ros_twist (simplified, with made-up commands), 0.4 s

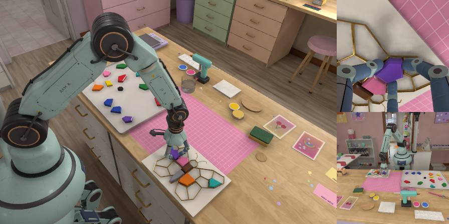R 395 -217 30, -2 -3 -100, 97 26 -3, 36, tips 0 -26 147, 22 13 146, -24 13 146. Base. Camera -37 -645 891, 47 52 -71, 75 -66 2

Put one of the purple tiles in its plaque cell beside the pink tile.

twist: {linear: {x: 0.001, y: 0.008, z: 0.044}, angular: {x: 0.00, y: 0.00, z: 0.03}}
gripper: {position: 0.062}
thumb: {thumb_x: 0.000, thumb_y: -0.038, thumb_z: 0.002}
index: {index_x: 0.032, index_y: 0.019, index_z: 0.004}
middle: {middle_x: -0.030, middle_y: 0.018, middle_z: 0.002}
cmd_vel: {linear: {x: 0.000, y: 0.000}, angular: {z: 0.000}}
